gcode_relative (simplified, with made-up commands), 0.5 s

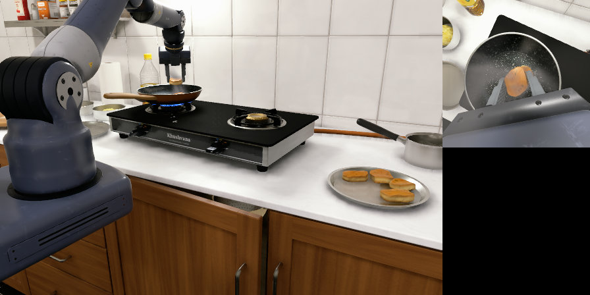R 720 301 1068, 29 28 -92, 69 -72 0, 44. Base. Camera -238 -602 1242, 76 56 -33, 59 -81 -1

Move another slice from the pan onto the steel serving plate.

G91 G1 X-31.1 Y-129.9 Z2.7 A-0.1 B0.2 C-12.0 S40.1
